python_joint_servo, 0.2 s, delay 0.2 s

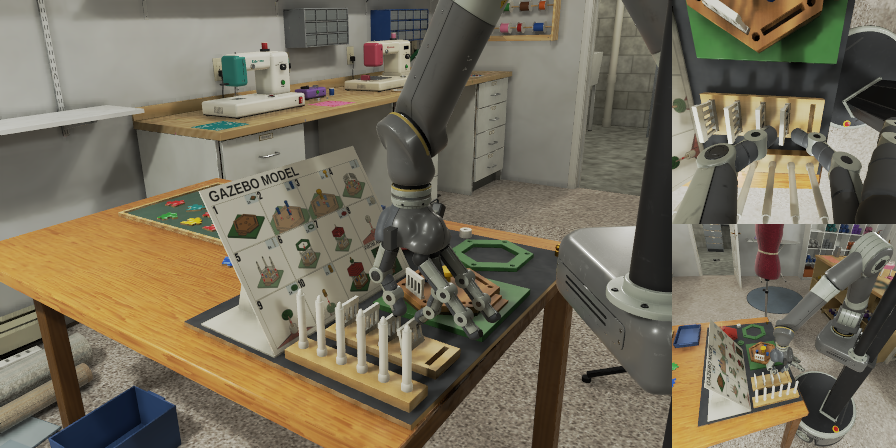R joints -96 29 -38 129 24 37 152, 250 360 95, 0 0 -100, -63 -77 0, 18, tips 0 -21 176, 30 124 157, 0 20 178, -30 125 157. Torso joints 696. Base. Camera -574 468 527, 94 1 -33, -1 -100 -4
arm.servo_j([-1.683, 0.499, -0.668, 2.254, 0.423, 0.652, 2.652])
arm.gripper.move(0.018)
arm.move_thumb(0.000, -0.021, 0.176)
arm.move_index(0.030, 0.124, 0.157)
arm.move_middle(0.000, 0.020, 0.178)
arm.move_ring(-0.030, 0.125, 0.157)
torso.move(0.696)
base.move(0.000, 0.000, 0.000)

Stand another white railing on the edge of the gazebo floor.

arm.servo_j([-1.634, 0.546, -0.611, 2.257, 0.500, 0.596, 2.613])
arm.move_thumb(0.000, -0.022, 0.176)
arm.move_index(0.030, 0.125, 0.157)
arm.move_ring(-0.030, 0.124, 0.158)
